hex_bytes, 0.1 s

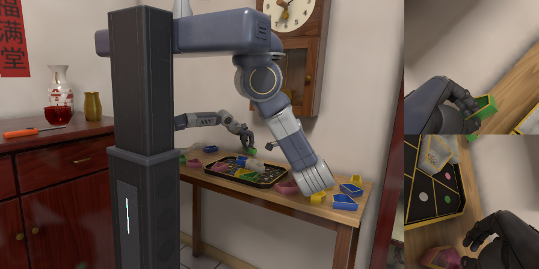R 416 394 1088, 43 90 -3, 4 1 100, 12, tips 15 33 125, 24 60 126, 6 61 126, -10 41 65, -21 40 59. L 246 386 1363, 18 97 13, -78 22 -58, 0, tips 15 -40 124, 24 -54 125, 6 -55 125, -10 -40 59, -21 -41 53. Base. Camera 452, 0 22 97, 100 -1 0

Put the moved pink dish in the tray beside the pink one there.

8147F37E07948B36EDDEE8008008008008008008008008008008008007FA7F280A87487D7BD7FD848934FFF800800800800800800800800800800800800800800800800800800
